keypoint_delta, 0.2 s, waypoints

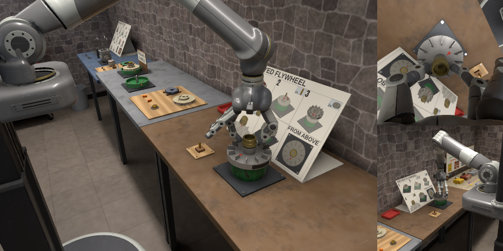R 163 465 778, 0 100 0, -96 0 29, 48, tips 0 -37 176, 30 124 158, 0 35 178, -30 122 159. Base. Camera 606, -3 47 88, 100 6 0

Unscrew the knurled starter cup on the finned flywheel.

R500500500482500494518500505t500509500i500500500m500491500r500503497 B500500500
